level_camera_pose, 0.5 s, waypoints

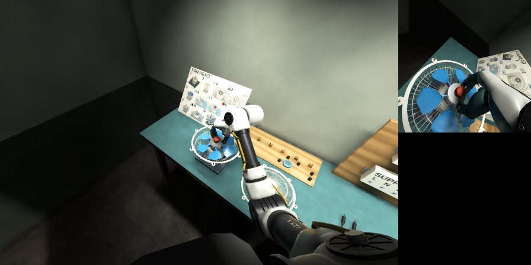R 97 568 505, 0 100 0, -69 0 72, 33, tips 15 25 124, 25 75 126, 7 71 126, -10 40 66, -21 39 59. Base. Head -15 46. Camera 708, 0 72 69, 100 0 0
R524642376500600500431500572033t500500500i500500500m500500500r500500500l500500500 B500500500 E500500

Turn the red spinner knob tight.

R517642378501600500431500572030i498494499m500498500r500500499 B500500499
